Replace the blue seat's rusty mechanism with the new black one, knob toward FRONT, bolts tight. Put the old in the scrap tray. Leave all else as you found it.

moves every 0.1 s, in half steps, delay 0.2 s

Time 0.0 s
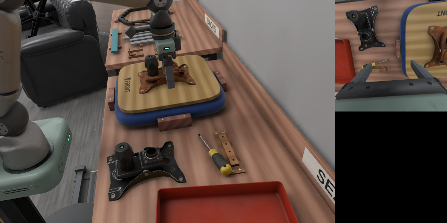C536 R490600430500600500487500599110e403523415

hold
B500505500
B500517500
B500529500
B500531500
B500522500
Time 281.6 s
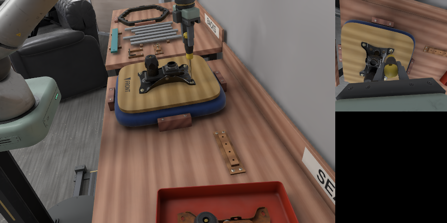C536 R509596484500600500543500410031e441514429

hold
hold
R500504502500550500500
R500504502500600500500
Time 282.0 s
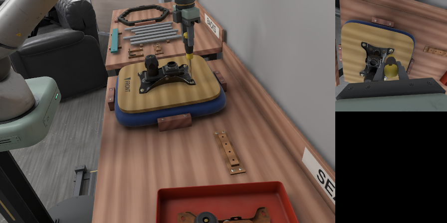C536 R509596484500600500543500409031e440513429

R501504504500618500500
R503504504500620500500
R503504504500620500500
R502504502500620500500
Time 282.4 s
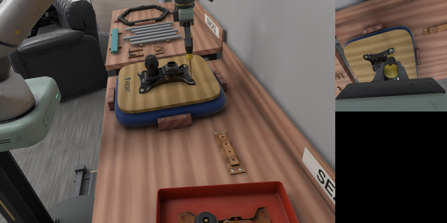C536 R509596484500600500464500407031e438511434

R502504502500620500500
R504504501500620500500
R504504501500620500500
R504504501500620500500
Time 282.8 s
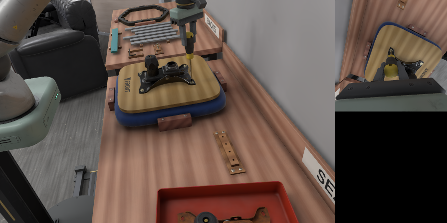C536 R509596484500600500408500460031e436509440

R502504500500620498500
R502504500500620498500
R504504497500620500500
R504504497500620500500
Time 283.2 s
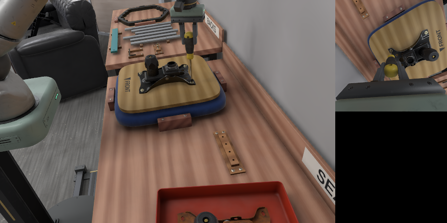C536 R510596484500600500411500546031e433508446

R502504498498620500500
R502504498498620500500
R502504498500622500500
R499504496500620498500
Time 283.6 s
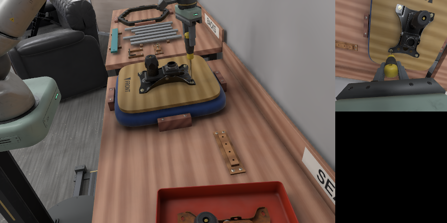C536 R510596484499600500492500600031e431508452

R498504498498620498500
R498504498498620500500
R498504498500620500500
R498504498500620500500
